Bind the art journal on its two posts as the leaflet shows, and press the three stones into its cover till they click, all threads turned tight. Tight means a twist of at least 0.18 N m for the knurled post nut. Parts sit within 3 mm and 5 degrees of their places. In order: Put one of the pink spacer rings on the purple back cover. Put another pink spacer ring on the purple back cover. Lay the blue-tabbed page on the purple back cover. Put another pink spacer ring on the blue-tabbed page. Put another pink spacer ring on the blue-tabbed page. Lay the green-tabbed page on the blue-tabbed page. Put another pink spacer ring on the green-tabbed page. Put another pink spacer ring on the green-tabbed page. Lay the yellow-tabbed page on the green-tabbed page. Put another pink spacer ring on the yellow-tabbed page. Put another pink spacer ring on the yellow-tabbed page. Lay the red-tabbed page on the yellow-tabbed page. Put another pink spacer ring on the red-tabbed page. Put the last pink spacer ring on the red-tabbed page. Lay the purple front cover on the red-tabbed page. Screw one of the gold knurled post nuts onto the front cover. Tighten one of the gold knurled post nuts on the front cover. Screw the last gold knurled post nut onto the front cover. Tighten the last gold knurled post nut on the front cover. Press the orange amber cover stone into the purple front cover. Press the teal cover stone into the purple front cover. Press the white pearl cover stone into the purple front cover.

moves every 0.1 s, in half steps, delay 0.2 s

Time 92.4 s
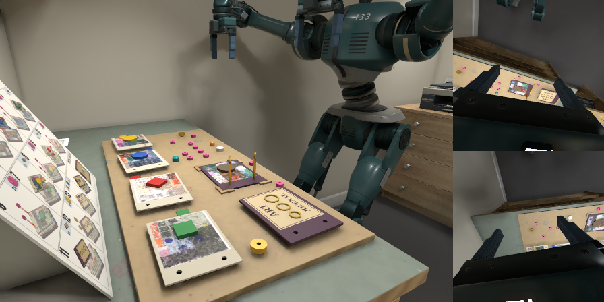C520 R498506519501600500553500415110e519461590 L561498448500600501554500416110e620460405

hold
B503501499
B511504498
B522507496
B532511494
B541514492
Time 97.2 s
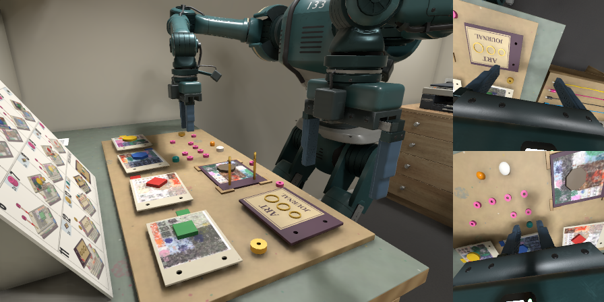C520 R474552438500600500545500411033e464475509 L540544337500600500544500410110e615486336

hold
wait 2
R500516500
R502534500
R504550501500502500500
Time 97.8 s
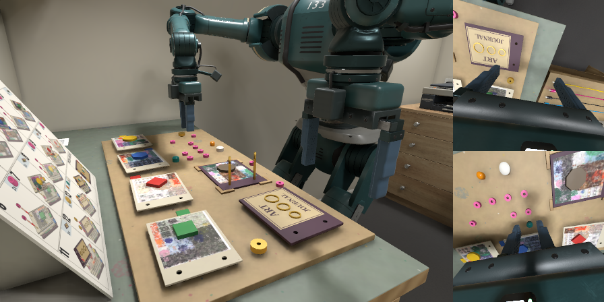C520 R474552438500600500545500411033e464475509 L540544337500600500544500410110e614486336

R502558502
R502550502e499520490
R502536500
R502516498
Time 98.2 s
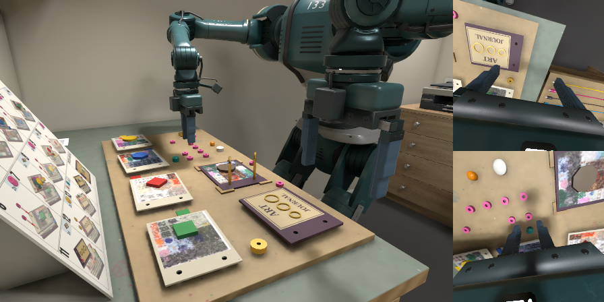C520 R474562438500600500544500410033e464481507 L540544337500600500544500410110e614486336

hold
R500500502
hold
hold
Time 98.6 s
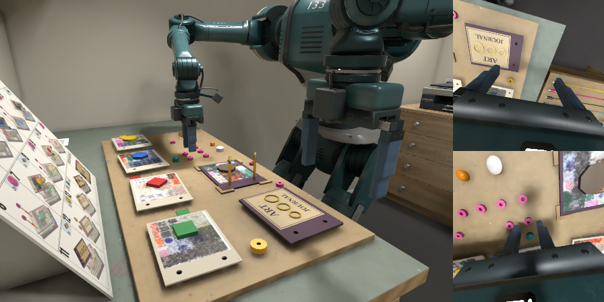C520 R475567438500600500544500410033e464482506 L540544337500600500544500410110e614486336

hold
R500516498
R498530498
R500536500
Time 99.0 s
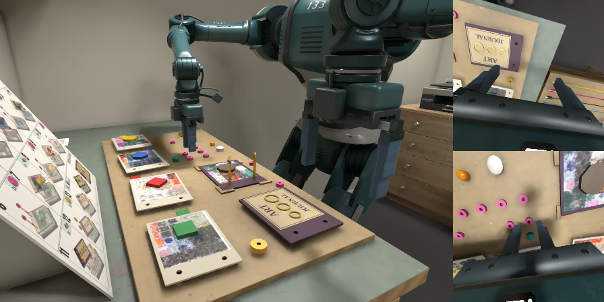C520 R475567439500600500544500410033e464482506 L540544337500600500544500410110e614486336

R500530500
R500520500
hold
hold
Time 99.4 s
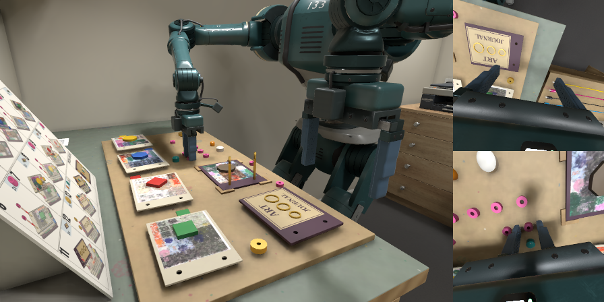C520 R475574438500600500544500410033e464486505 L540544337500600500544500410110e614486336

R500500500500500500481
hold
hold
hold
hold
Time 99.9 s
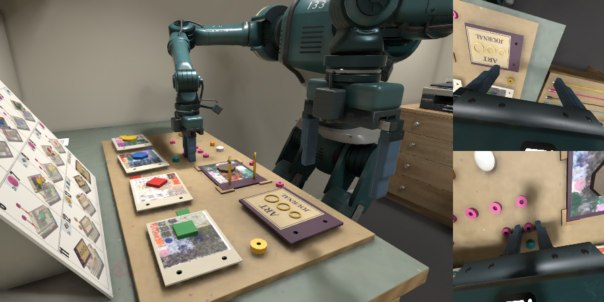C520 R475575438500600500544500410024e464487505 L540544337500600500544500410110e614486336

hold
R500496500500500500494
R500480500
R503462496
R515456476
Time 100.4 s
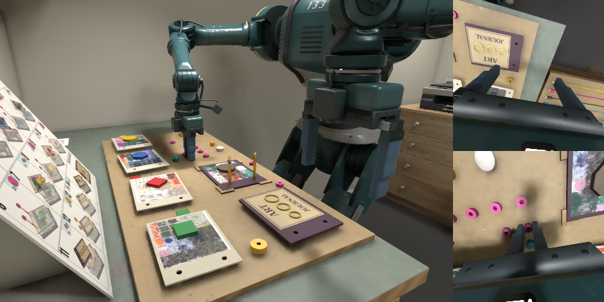C520 R475574438500600500544500410017e464487505 L540544337500600500544500410110e614486336

R531458454
R542460433
R547464422
R550468420
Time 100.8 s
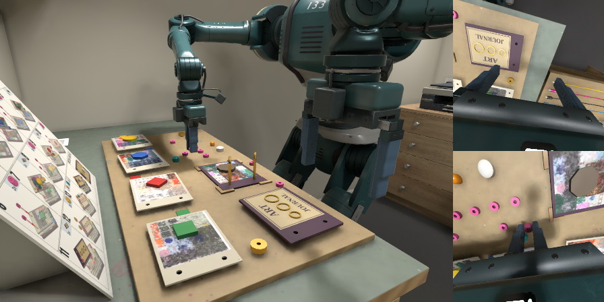C520 R478566433500600500544500410017e464483501 L540544337500600500544500410110e614486336

R550470420e527486421
R550470418
R550470420
R547470422
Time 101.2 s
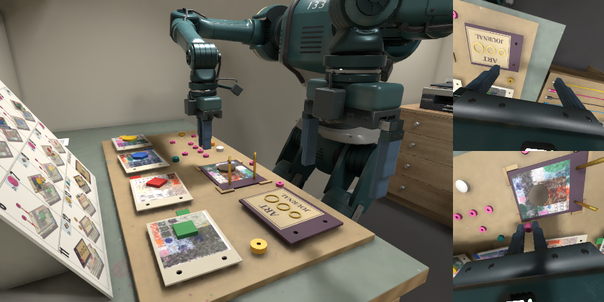C520 R488558416500600500544500410017e469480484 L540544337500600500544500410110e614486336

R545470425
R536476442
R526484459
R513492478
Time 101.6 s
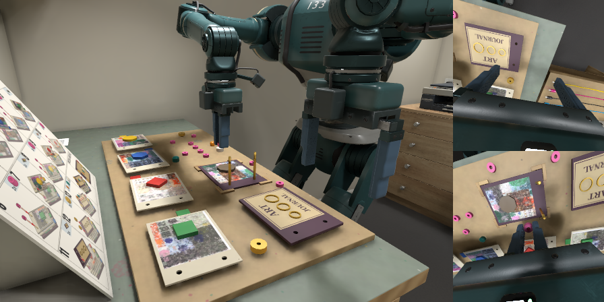C520 R499552399500600500544500410017e478479468 L540544337500600500544500410110e614486336

hold
hold
hold
R500514500
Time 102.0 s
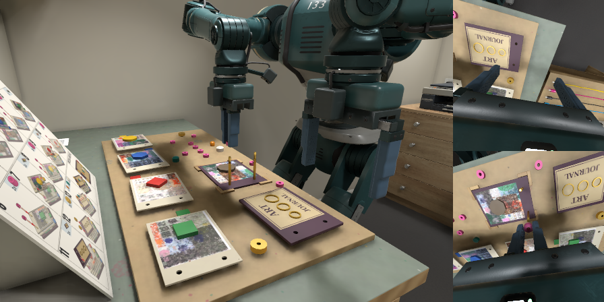C520 R502550393500600500544500410017e482479463 L540544337500600500544500410110e614486336

R498528500
R498528500
R498522500
R500518500
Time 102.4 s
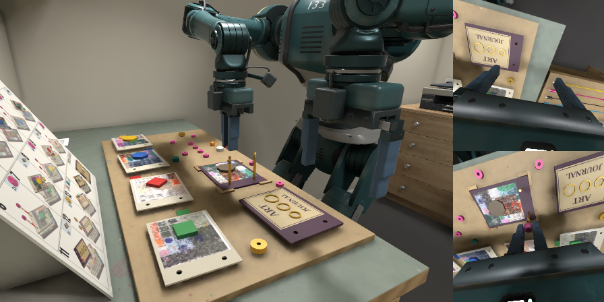C520 R502553393500600500544500410017e482481463 L540544337500600500544500410110e614486336

R500518500
R500528500
R500542500
R500552500
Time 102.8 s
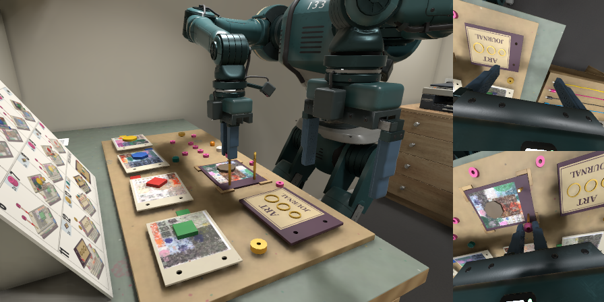C520 R502557393500600500544500410017e482483463 L540544337500600500544500410110e614486336

R500558500
R500554500
R500544500
R500524500
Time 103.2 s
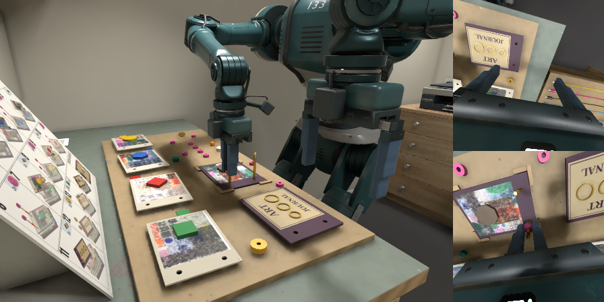C520 R502568393500600500544500410017e483489462 L540544337500600500544500410110e614486336

R500508500
hold
hold
R500502500500500500513
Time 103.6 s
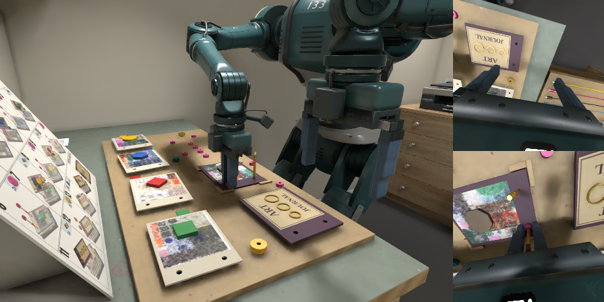C520 R502574393500600500544500410017e484493461 L540544337500600500544500410110e614486336

hold
hold
hold
R500492500
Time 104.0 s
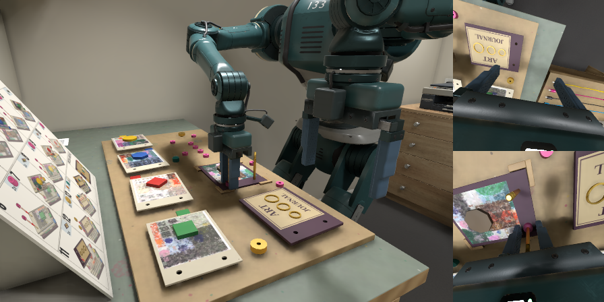C520 R502574393500600500544500410030e484493461 L540544337500600500544500410110e614486336

R500472500
R500446500
R500424500
R497412506
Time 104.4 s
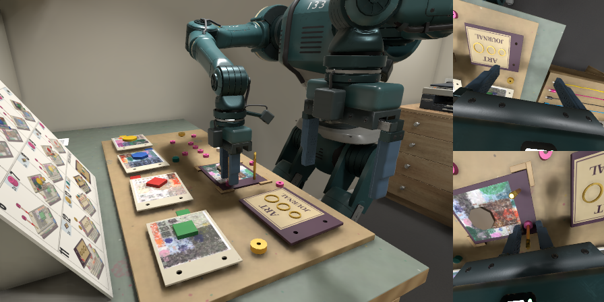C520 R502570393500600500544500410030e483491461 L540544337500600500544500410110e614486336

R494408517
R488440541
R478490572
R471528593e456492573
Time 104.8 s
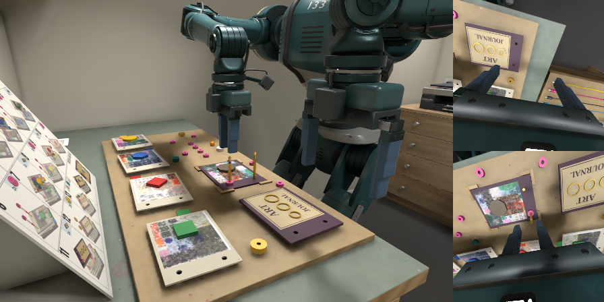C520 R501551396500600499544499410030e480481465 L540544337500600500544500410110e614486336

R468538597
R468538597502500500500
R468540599
R468538599
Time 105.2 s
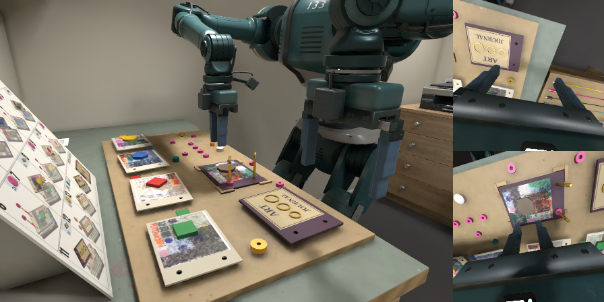C520 R495556416500600500544500410030e471478480 L540544337500600500544500410110e614486336

R468536597
R474532585
R481526566
R488516541
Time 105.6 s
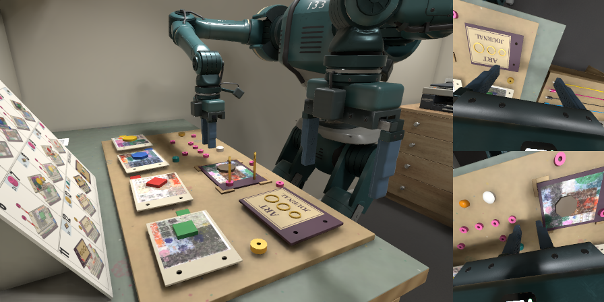C520 R488564437500600500544500410030e465480499 L540544337500600500544500410110e615486336

R494506515
hold
hold
hold
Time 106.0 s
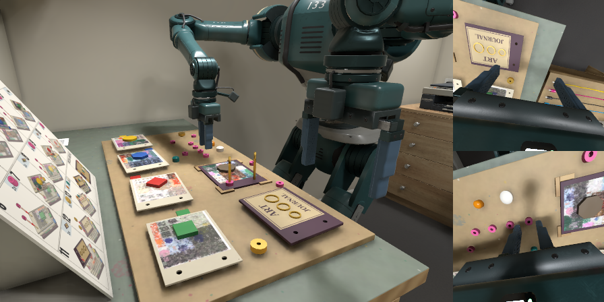C520 R486567444500600500544500410030e464481509 L540544337500600500544500410110e615486336

R500516500
R500530500
R500534498
R500530498
R500520500
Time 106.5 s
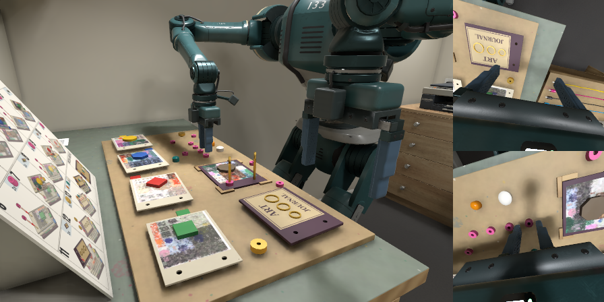C520 R486570444500600500544500410030e464483508 L540544337500600500544500410110e614486336

hold
R500500500
R500498500500500500483
hold
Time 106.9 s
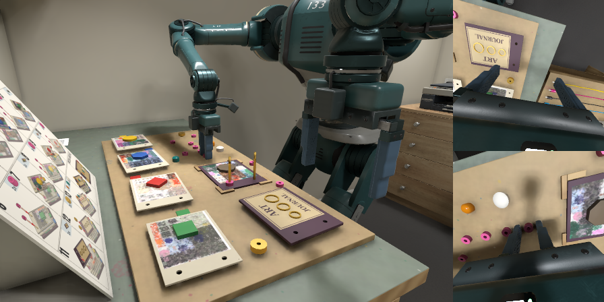C520 R486575444500600500544500410030e464486507 L540544337500600500544500410110e614486336

R500500500
hold
R500498500
R500480500500500500494
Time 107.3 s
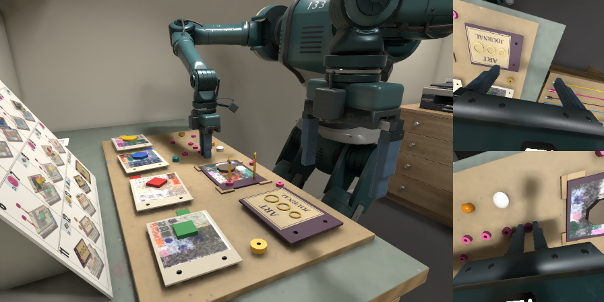C520 R486574444500600500544500410017e464486507 L540544337500600500544500410110e614486336

R503462496e500470502
R517456476
R535458452 L500500500
R545462436
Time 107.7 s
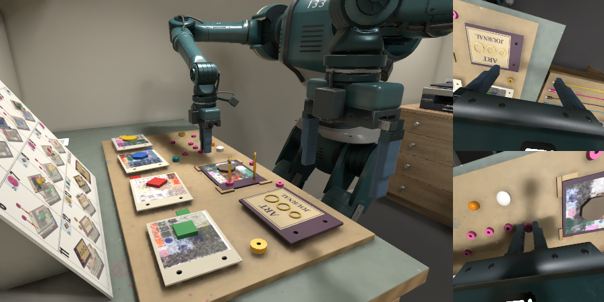C520 R486569443500600500544500410017e464483507 L540544337500600500544500410110e614485336

R551464426
R555468423
R555470423
R555470423
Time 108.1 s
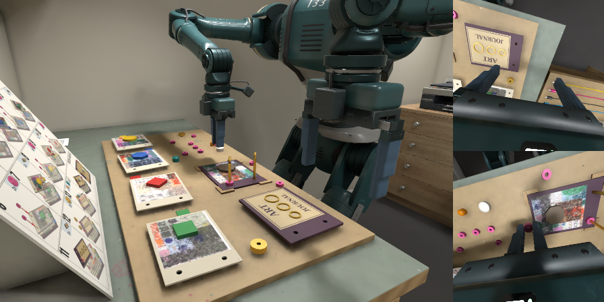C520 R497561429500600501544501410017e466480494 L540544337500600500544500410110e614485336

R555470423
R555470423
R550472428
R540476443
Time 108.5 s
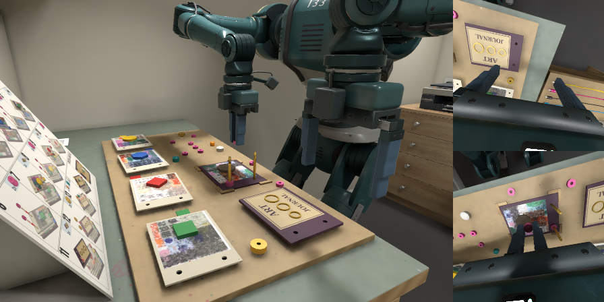C520 R509554412500600501544501410017e473479476 L540544337500600500544500410110e614485336

R530484460
R515492482
R505498495
hold
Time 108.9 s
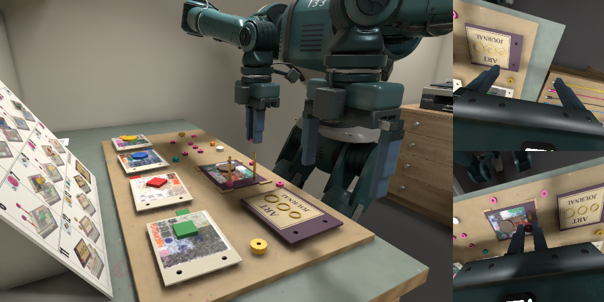C520 R517550401500600501544501410017e481478464 L540544337500600500544500410110e614485336

hold
R498514500
R498526500
R500526502
R500522502
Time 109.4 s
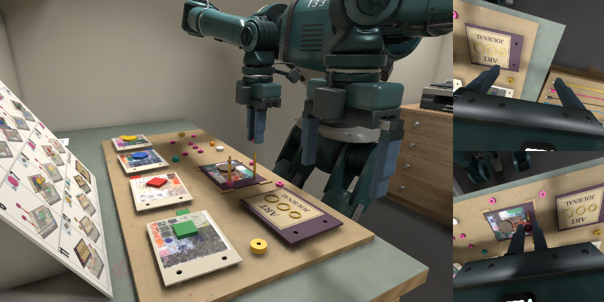C520 R517551400500600500544500410017e481479464 L540544337500600500544500410110e614485336

R500518500
R500518498
R500528500
R500542500
